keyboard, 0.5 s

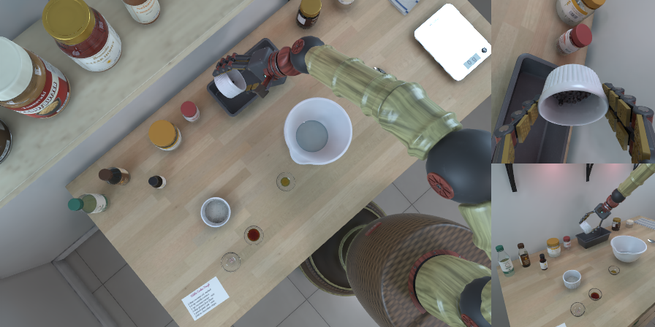R -34 977 327, -65 76 5, -67 -60 42, 87. Camera 1113, 1 100 9, 100 -1 0

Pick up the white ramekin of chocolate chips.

> r6 k7 j12 x9
